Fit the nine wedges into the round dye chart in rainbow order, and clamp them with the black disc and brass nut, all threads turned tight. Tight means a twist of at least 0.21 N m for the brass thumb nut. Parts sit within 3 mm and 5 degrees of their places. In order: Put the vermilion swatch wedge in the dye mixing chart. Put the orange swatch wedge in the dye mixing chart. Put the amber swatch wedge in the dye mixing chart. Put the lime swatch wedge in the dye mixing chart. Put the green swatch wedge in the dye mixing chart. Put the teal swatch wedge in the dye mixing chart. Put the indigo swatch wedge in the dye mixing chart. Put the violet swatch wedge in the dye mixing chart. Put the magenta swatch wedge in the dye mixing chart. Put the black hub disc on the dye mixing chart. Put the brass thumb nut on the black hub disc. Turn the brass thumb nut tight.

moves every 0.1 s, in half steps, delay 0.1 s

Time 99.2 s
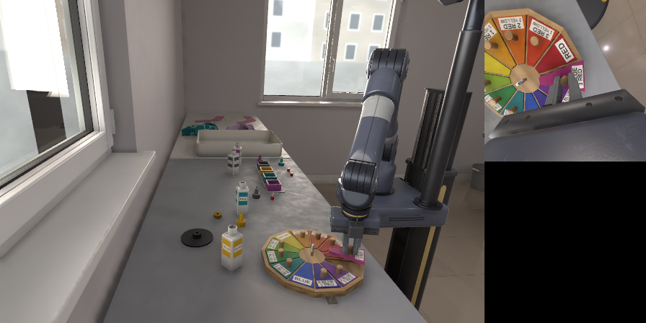C519 R578621419511598518598493480014e600502462

R500514502
R500506502
hold
hold
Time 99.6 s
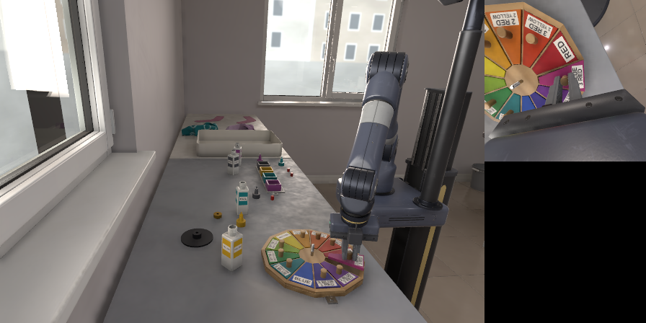C519 R578624419511598518598493479014e599505460

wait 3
R498500504
hold
hold
R502498502
hold
hold
R498502500500502500500
R496506500500504500500
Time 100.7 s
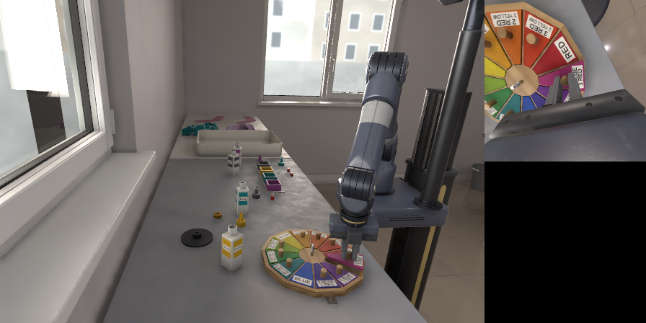C519 R578624420511598518598493479014e599505460

R494508500500506500500
R494508500498506500500
R496510500
R498508502
